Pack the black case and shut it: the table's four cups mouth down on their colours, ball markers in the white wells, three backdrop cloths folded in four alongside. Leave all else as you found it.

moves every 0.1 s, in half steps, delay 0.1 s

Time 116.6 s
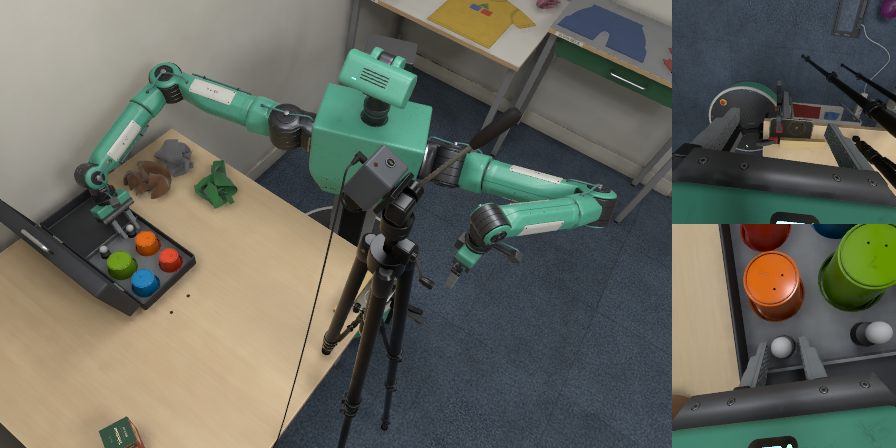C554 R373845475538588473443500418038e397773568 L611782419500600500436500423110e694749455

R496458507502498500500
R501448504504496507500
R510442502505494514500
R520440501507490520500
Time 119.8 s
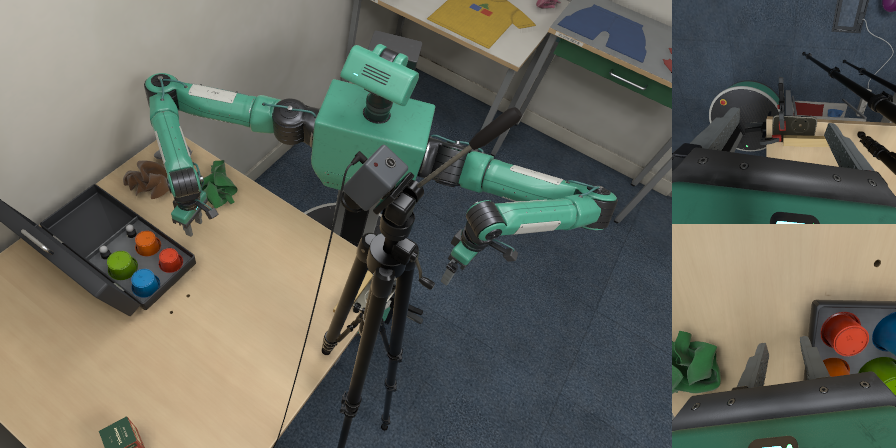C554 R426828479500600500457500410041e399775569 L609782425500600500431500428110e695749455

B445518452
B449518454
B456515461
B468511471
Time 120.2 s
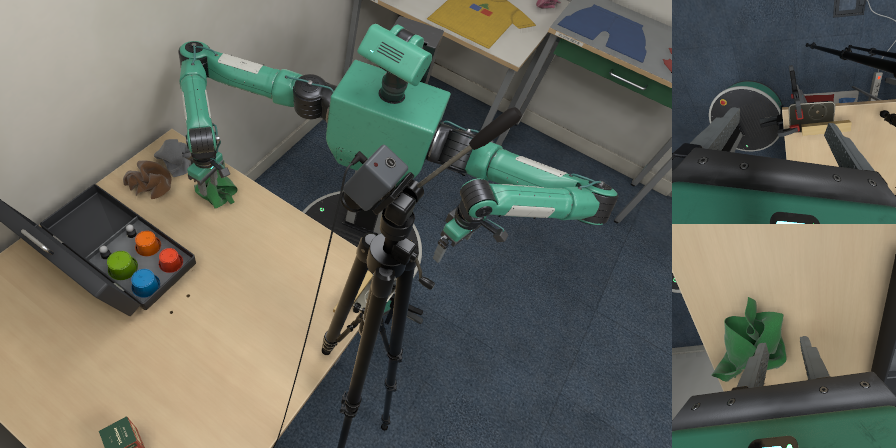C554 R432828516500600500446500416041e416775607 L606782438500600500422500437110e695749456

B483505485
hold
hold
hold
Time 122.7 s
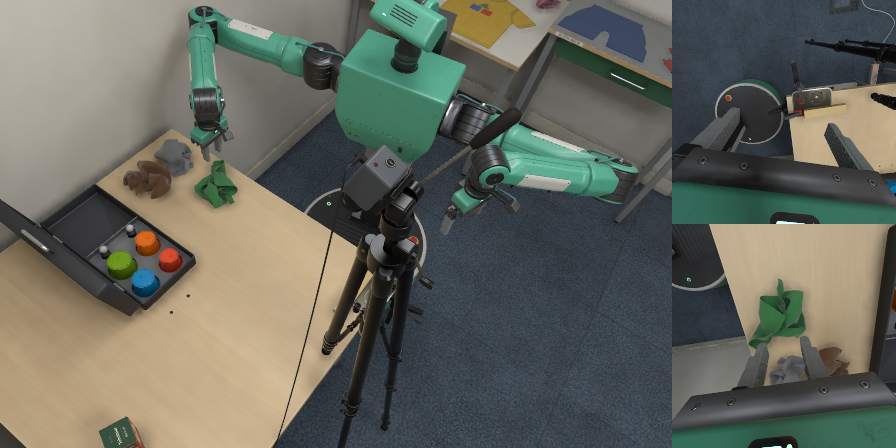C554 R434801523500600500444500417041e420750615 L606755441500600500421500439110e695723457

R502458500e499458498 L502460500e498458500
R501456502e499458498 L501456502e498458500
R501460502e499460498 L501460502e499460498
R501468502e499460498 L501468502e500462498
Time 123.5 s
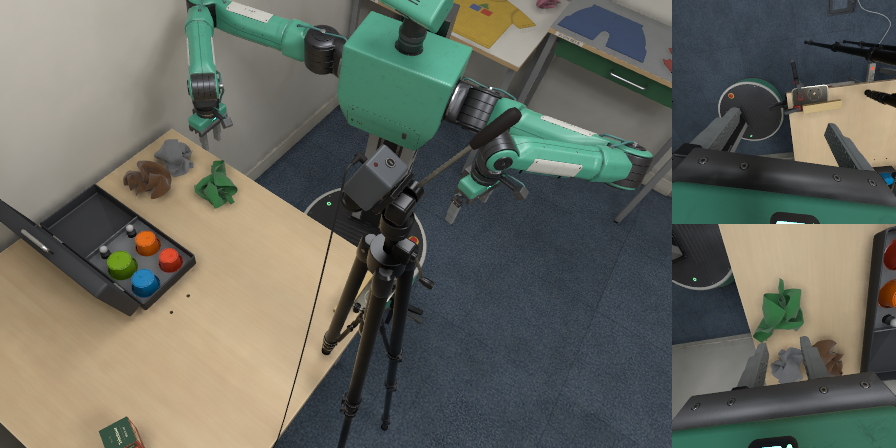C554 R434791523500600500444500417041e420738615 L606745441500600500421500439110e695711457

hold
R502498500500502500500
R502502499500508500500
R504506499500518500500
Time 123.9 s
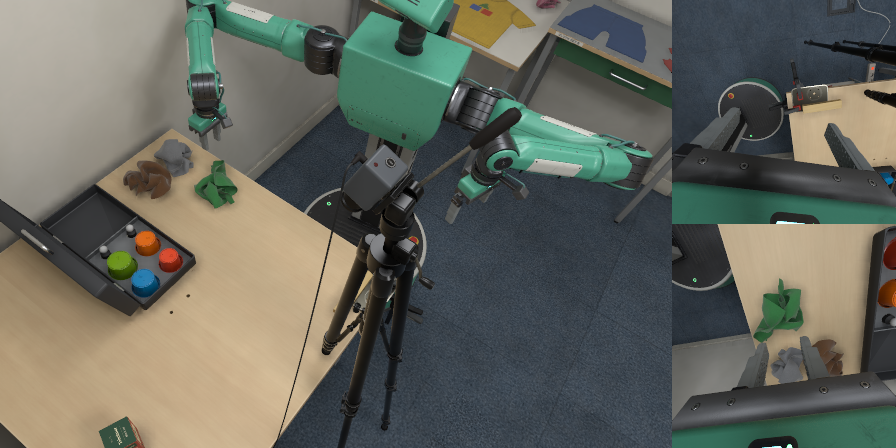C554 R434791523500600500442500419041e420738615 L606745441500600500421500439110e695711457

R507510498500528500500 L502498500
R509514496500536500500
R509516496500538502500
R509516496500538502500
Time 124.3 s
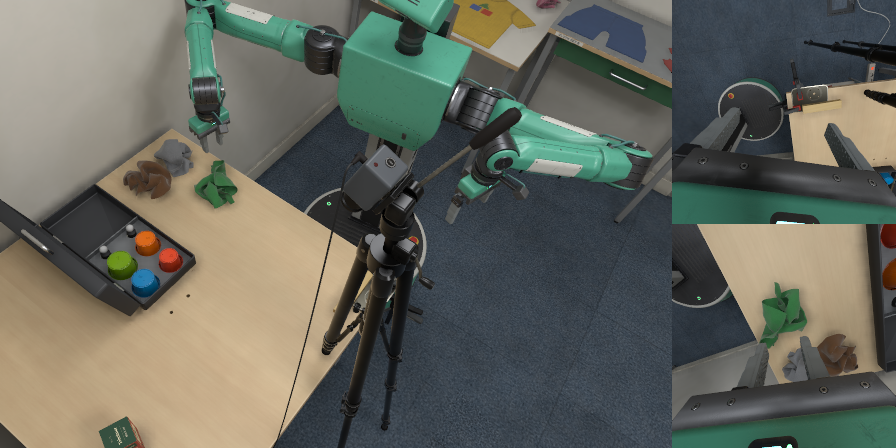C554 R435794522500600500424500435041e419738613 L606745441500600500421500439110e695711457

R509516496500538500500
R509516496500540500500
R507516496500540500500
R509516496498538500500
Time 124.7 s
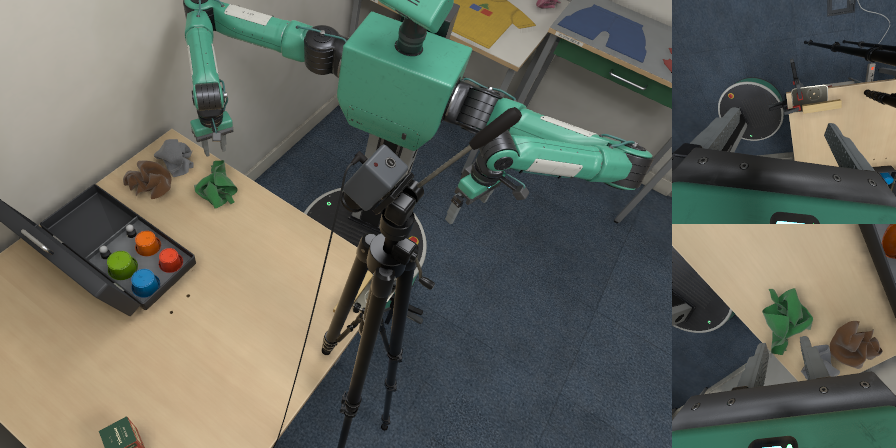C554 R437798520500600500409500459041e419739612 L606745441500600500421500439110e695711457

R509516496500538500500
R509516498500540500500
R507516496500540502500
R509516496500538502500
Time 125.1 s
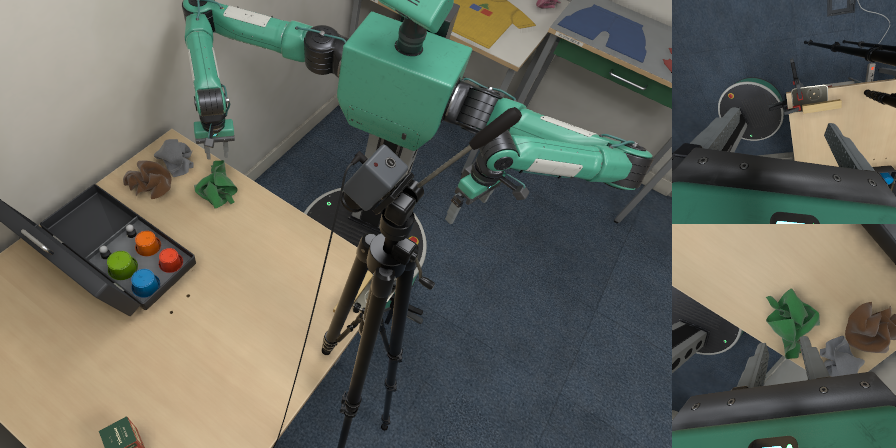C554 R438801519500600500401500486041e418740610 L606745441500600500421500439110e695711457

R509516496500538500500
R509516496500538500500
R507516496500540500500
R509516496500540500500
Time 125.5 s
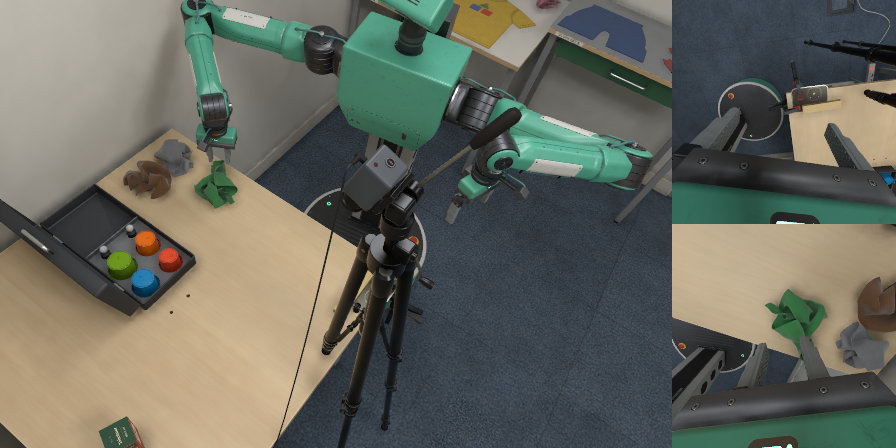C554 R440805518500600500401500514041e418741608 L606745441500600500421500439110e695711457

R509516496500540500500
R507516498500538502500
R507518498500538502500
R507518498498538500500
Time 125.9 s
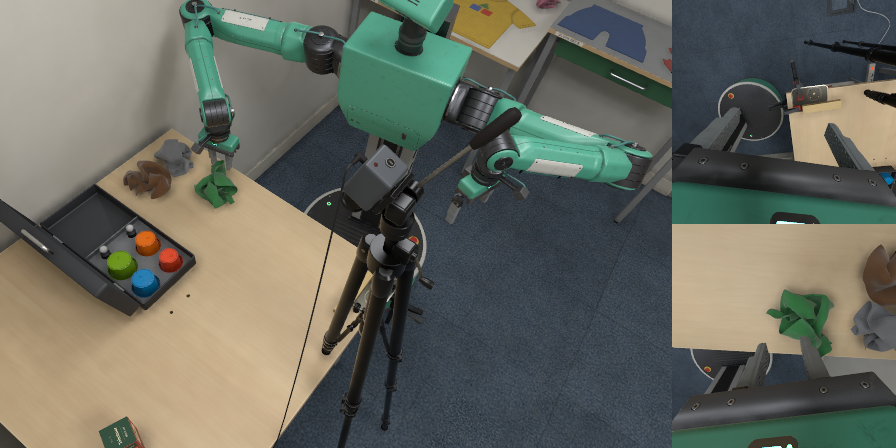C554 R441809517500600500409500542041e417742606 L606745441500600500421500439110e695711457

R507516496498538500500
R507516498500538500500
R507518498500538500500
R507520498500540500500
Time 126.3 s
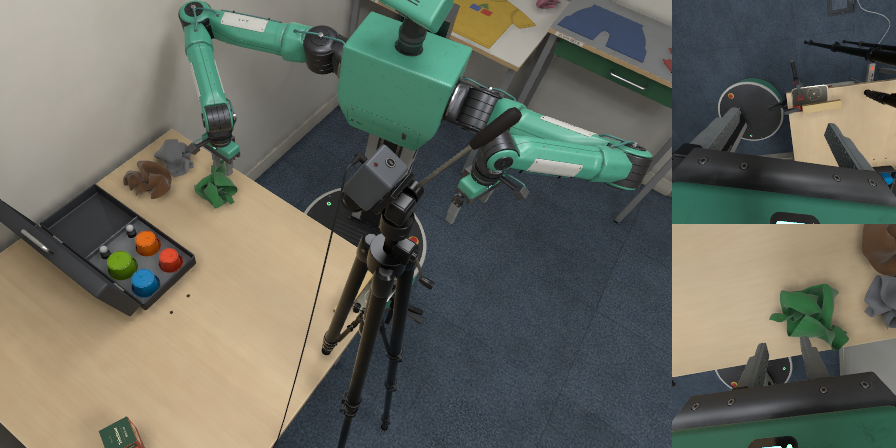C554 R442813516500600500424500565041e417743605 L606745441500600500421500439110e695711457

R507518498500540502500
R507518498500538502500
R506518500500538500500
R504518499500538500500
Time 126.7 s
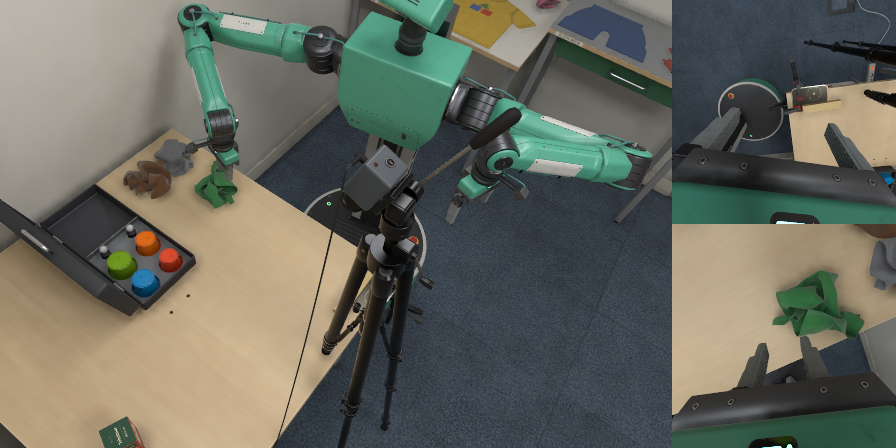C554 R443817515500600500446500584041e416744603 L606745441500600500421500439110e695711457

R504520499500540500500
R506520500500540500500
R506518500500538500500
R505518497500538500500
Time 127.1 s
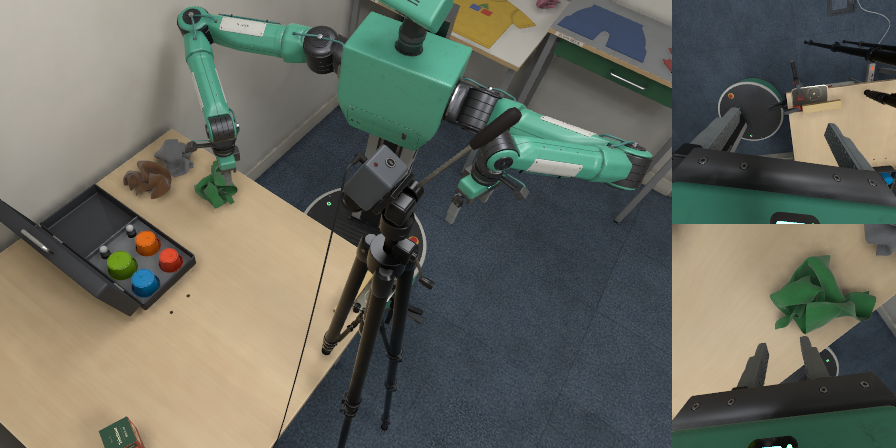C554 R444822515500600500472500596041e416746601 L606745441500600500421500439110e695711457

R505520497500538500500
R504520499500538500500
R504518501500540502500
R504518499500540502500
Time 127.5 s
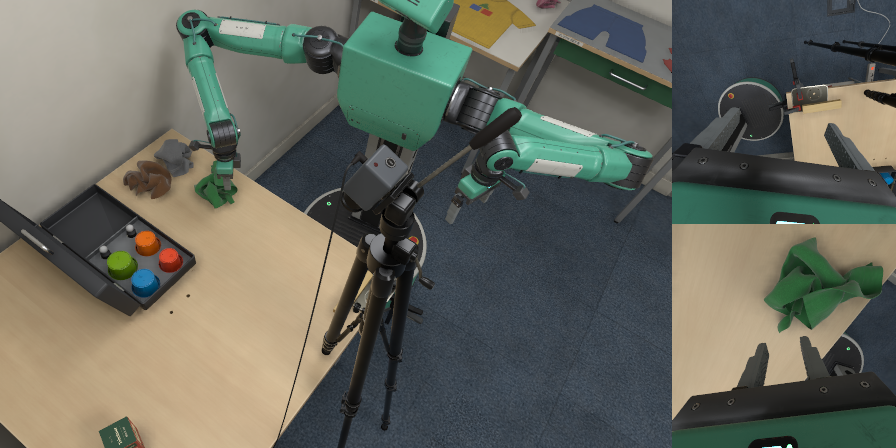C554 R445826514500600500500500600041e416748600 L606745441500600500421500439110e695711457

R507518498500538500500
R505520497500538500500
R504520499500538500500
R504518499500538500500
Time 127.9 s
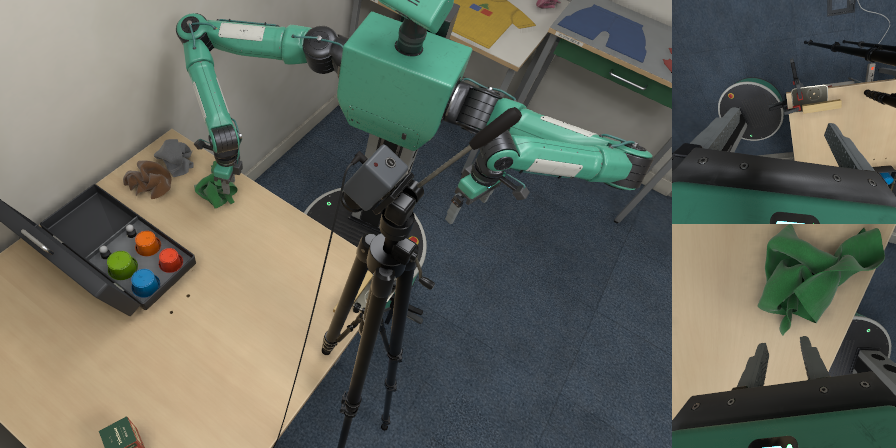C554 R446831514500600500528500596041e416750598 L606745440500600500421500439110e695711457

R506518500500538500500
R504518499500538500500
R504516499500532500500
R502512500500524502500e498500491
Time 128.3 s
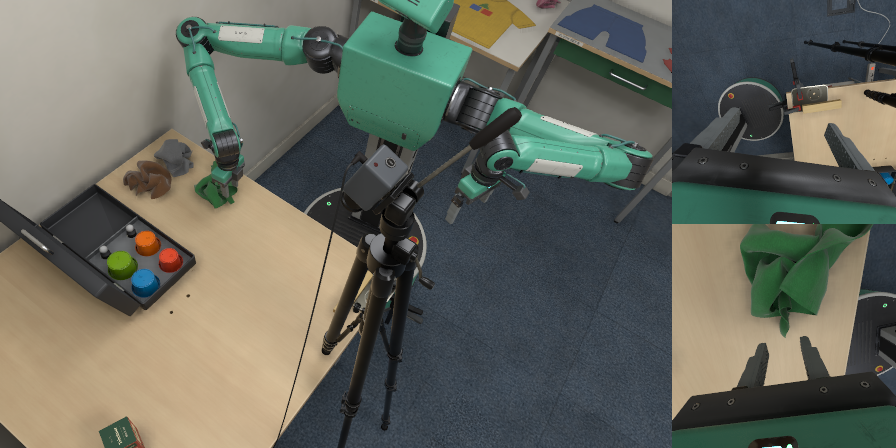C554 R446835513500600500552500585041e416752596 L606745441500600500421500439110e695711457

R502506500500514502500
hold
R501498502
hold
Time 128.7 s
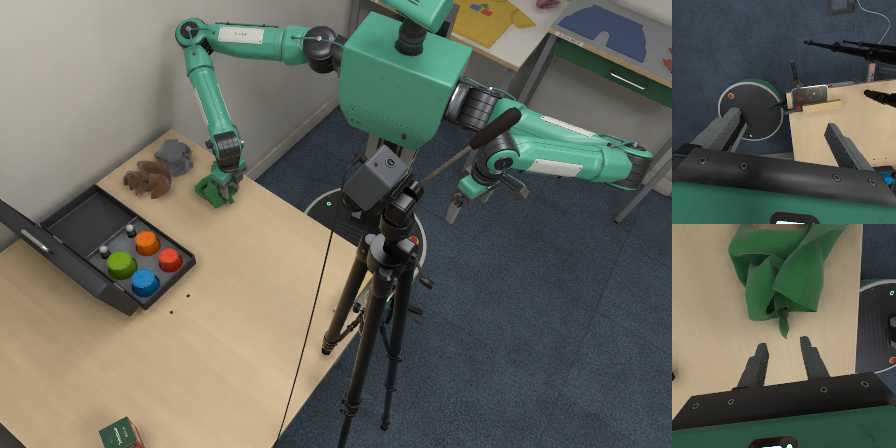C554 R447836513500600500557500582041e415751596 L606745441500600500421500439110e695711457

hold
hold
R502506500
R502516500
R502526500
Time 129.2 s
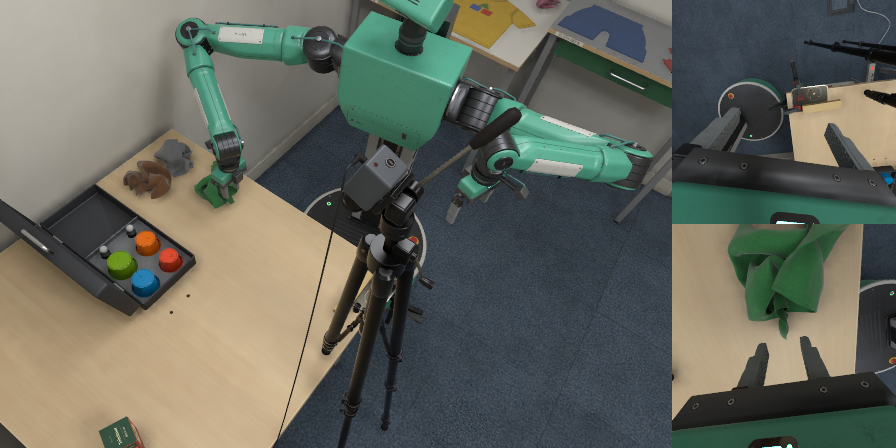C554 R447837513500600500557500582041e415752595 L606745441500600500421500439110e695711457

R500532502
R501536502
R501536502499498498497
R501534502
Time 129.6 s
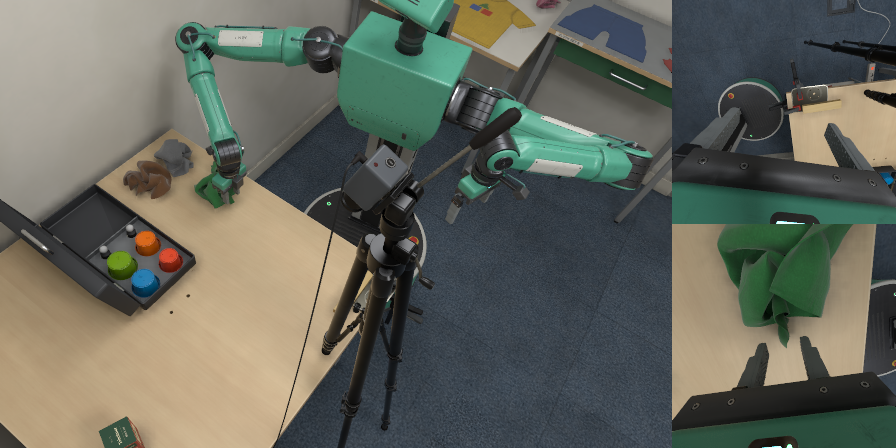C554 R447845513500600500557500582038e416755594 L606745441500600500421500439110e695711457

R501534502500500500500
R502528500
R502520500
R500510502
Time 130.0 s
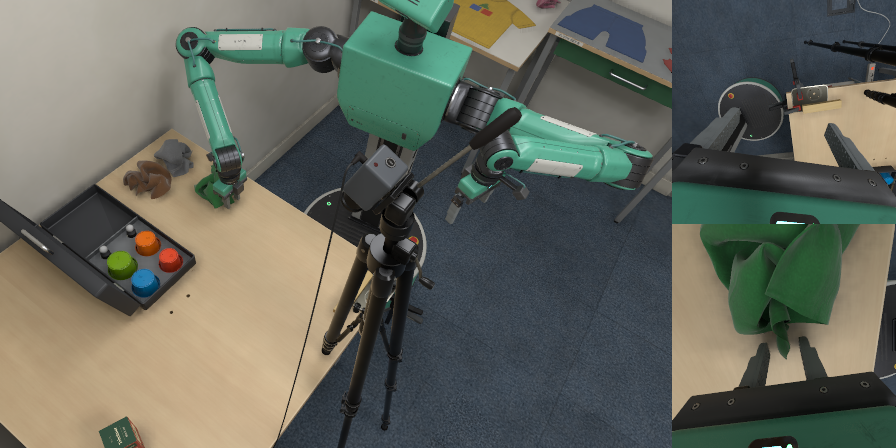C554 R447851513500600500557500582038e416757592 L606745440500600500421500439110e695711457

hold
hold
R502498500
R502498500500500500462
hold
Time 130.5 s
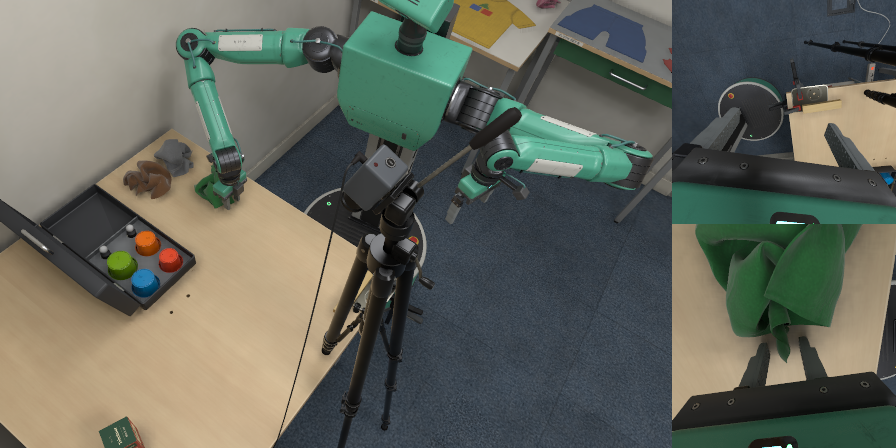C554 R447852513500600500557500582033e416757592 L606745441500600500421500439110e695711457

hold
hold
hold
hold
R503476497500494500500
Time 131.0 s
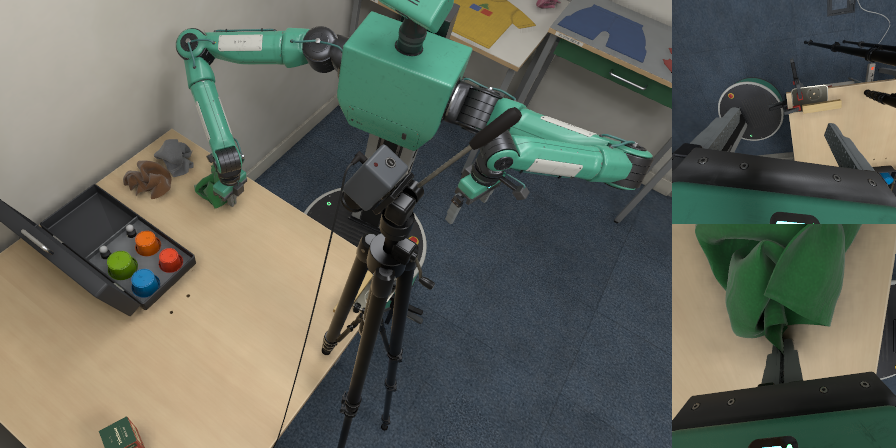C554 R447851513500600500557500582002e416757592 L606745441500600500421500439110e695711457

R506452491500486500500
R510428486500480500500
R511416482500474500500
R511406480500472500500
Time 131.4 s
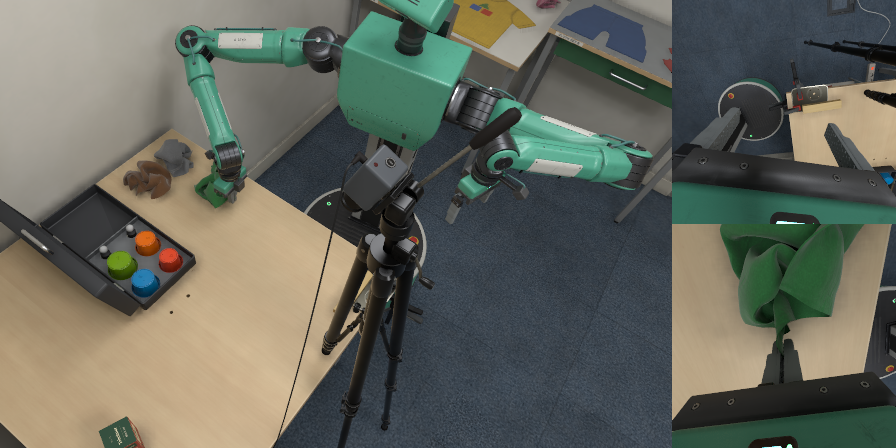C554 R448841511500600500548500588002e415754592 L606745441500600500421500439110e695711457

R513406481500470500500e494474490
R513410481500470500500
R514418479500468500500
R513432481500466500500
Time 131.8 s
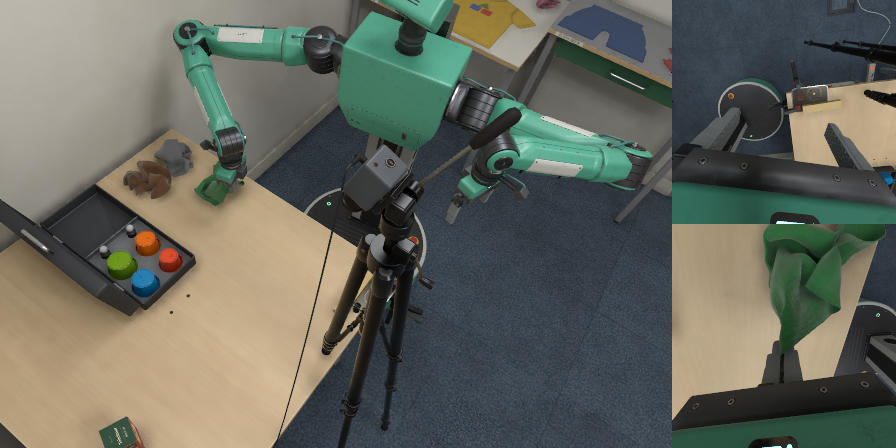C554 R450822507500600500527500596002e414749590 L606745441500600500421500439110e695711457

R510446484500464500500
R510454484500462500500
R510456484500462500500
R510454484500460500500
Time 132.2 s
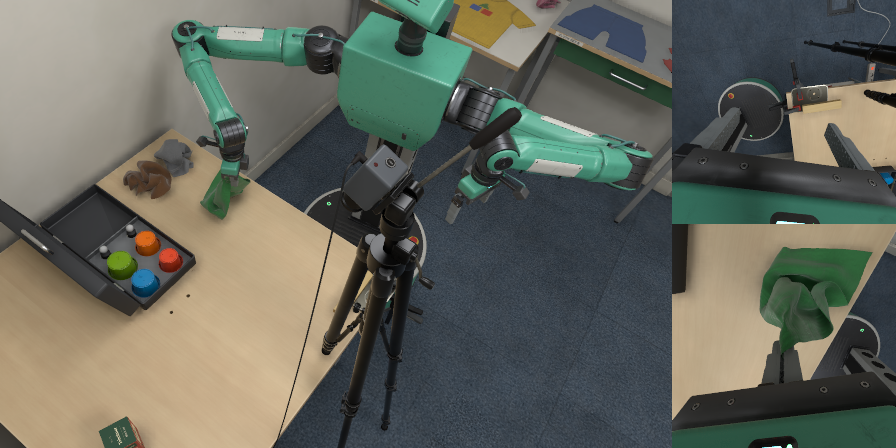C554 R453811503500600500501500600002e414748587 L606745441500600500421500439110e695711457

R512454484500460500500
R513454483500462500500
R513454483500462500500
R510456484500462500500
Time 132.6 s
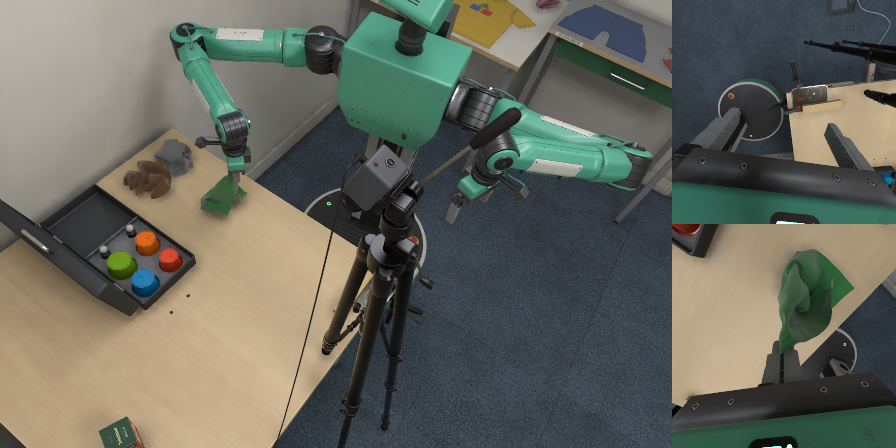C554 R455801499500600500473500596002e413747582 L606745441500600500421500439110e695711457

R510454484500460500500e499486471
R511454482500460500500e497484472
R513454483500462500500
R512456484500462500500
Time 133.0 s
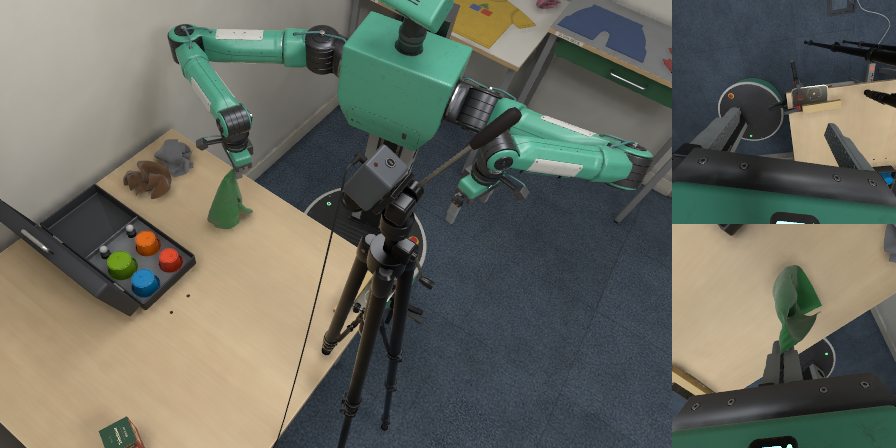C554 R457792495500600500447500585002e413744576 L606745441500600500421500439110e695712457

R510452484500462500500
R510456484500462500500
R511454482500460500500
R513454483500460500500
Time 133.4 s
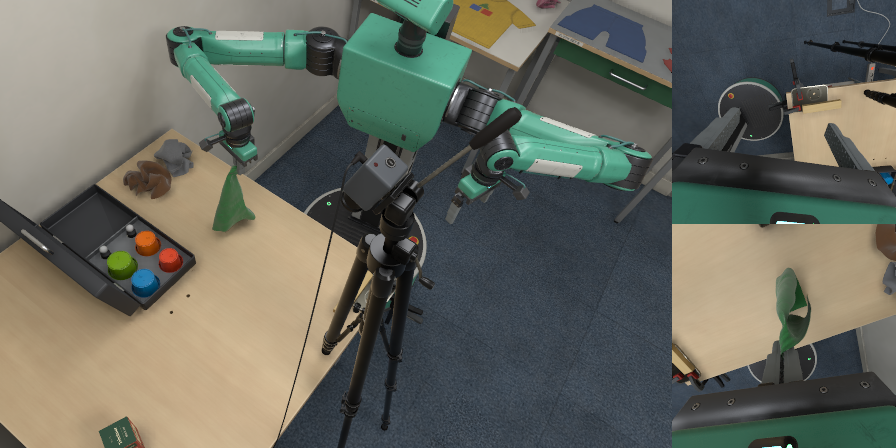C554 R459783491500600500426500567002e413741570 L606745441500600500421500439110e695712457

R512454484500462500500
R512456484500462500500
R510458486500462500500
R509462488500460500500
